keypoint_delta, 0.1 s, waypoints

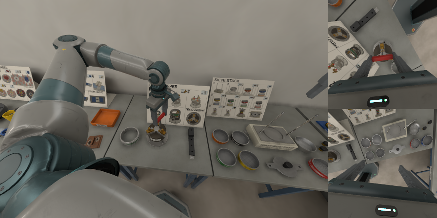R 517 209 233, 0 100 0, 87 0 -49, 128. L -20 455 368, 0 100 0, -56 1 -83, 74. Base. Camera 683, 0 72 69, 100 0 0

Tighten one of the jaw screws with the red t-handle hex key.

R500500500500500499500498499 L501499500573501496427501504 B500500500
